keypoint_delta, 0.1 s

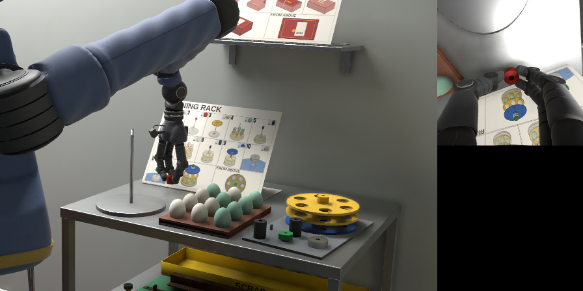R -124 498 1985, 0 100 1, -58 -1 81, 20, tips 0 -22 176, 15 20 178, -15 21 178. Base. Camera 1358, 1 20 98, 100 -4 0

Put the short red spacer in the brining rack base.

R487453482493500513507500486t500508498i500494498m500494498 B500500500
